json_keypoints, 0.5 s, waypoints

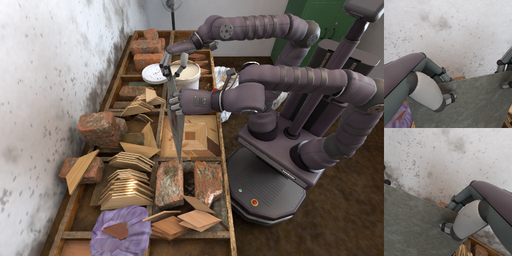R 453 -428 414, 50 0 -87, 74 -53 42, 0, tips 15 33 139, 19 44 139, 4 45 139, -13 45 137, -28 50 121. L 525 -303 419, -2 -72 -69, -79 43 -43, 0, tips 15 -35 139, 21 -46 141, 4 -45 140, -12 -44 135, -27 -44 120. Camera 845 85 892, -44 -45 -78, -71 71 0
{"right": {"points": [393.7, -427.0, 517.9, 445.9, -422.2, 409.5, 460.6, -432.8, 418.0], "thumb": [14.6, 33.0, 138.9], "index": [19.1, 44.3, 139.0], "middle": [3.8, 45.0, 138.9], "ring": [-13.3, 45.3, 136.6], "little": [-27.7, 50.3, 121.1]}, "left": {"points": [526.7, -216.6, 502.2, 516.9, -298.6, 414.6, 532.8, -307.3, 423.2], "thumb": [15.5, -35.2, 138.6], "index": [21.2, -46.3, 141.4], "middle": [3.8, -45.0, 140.1], "ring": [-12.3, -43.9, 134.9], "little": [-27.4, -44.0, 120.2]}}

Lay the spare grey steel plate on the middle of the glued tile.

{"right": {"points": [315.4, -497.3, 482.6, 368.2, -490.6, 374.6, 383.3, -500.5, 383.2], "thumb": [20.0, 70.0, 121.5], "index": [18.5, 27.5, 129.7], "middle": [4.8, 37.9, 135.2], "ring": [-10.9, 38.1, 132.9], "little": [-27.7, 46.3, 119.1]}, "left": {"points": [438.5, -279.7, 467.0, 433.1, -362.3, 379.6, 449.3, -370.2, 388.3], "thumb": [18.8, -70.1, 121.7], "index": [16.2, -18.3, 123.4], "middle": [4.1, -41.1, 138.2], "ring": [-12.0, -42.7, 134.4], "little": [-26.6, -42.6, 119.3]}}
